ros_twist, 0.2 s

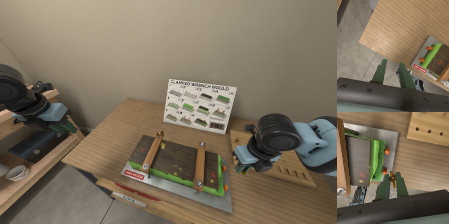R 336 -270 155, 0 0 -100, 9 -100 0, 15. L 424 367 269, 21 1 -98, 1 -100 0, 30. Base. Head 0 40. Camera 154 0 582, 77 0 -64, 0 -100 0

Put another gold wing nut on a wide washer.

right_twist: {linear: {x: -0.047, y: 0.235, z: 0.063}, angular: {x: 0.00, y: 0.00, z: 1.43}}
right_gripper: {position: 0.000}
left_twist: {linear: {x: 0.000, y: 0.000, z: 0.000}, angular: {x: 0.00, y: 0.00, z: 0.00}}
left_gripper: {position: 0.030}
cmd_vel: {linear: {x: 0.000, y: 0.000}, angular: {z: 0.00}}
head: {pan: 0.00, tilt: 0.00}
